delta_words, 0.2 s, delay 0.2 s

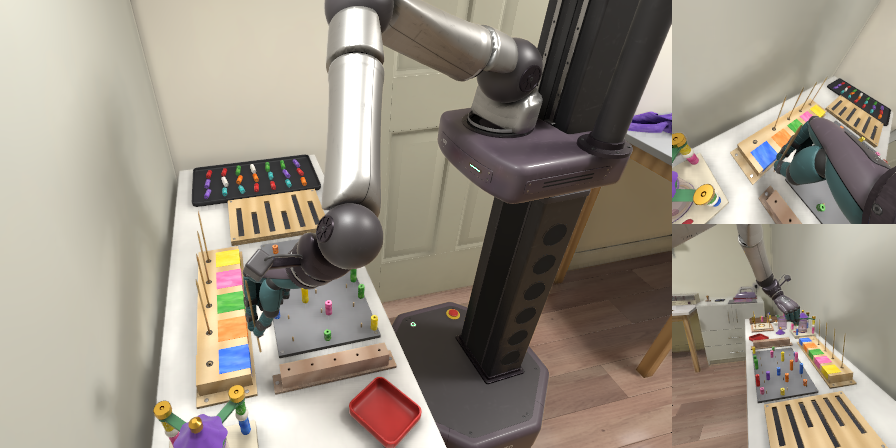R -125 497 431, -26 94 -22, -64 0 77, 0, tips 15 38 125, 16 52 126, 7 44 68, -10 41 61, -21 40 55. Base. Camera 611, -1 59 81, 100 1 0

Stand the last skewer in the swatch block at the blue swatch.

R left 71 down 6 away 4 tipaway 0t501506498i501494498m500500500r500500500l500500500 B500500500
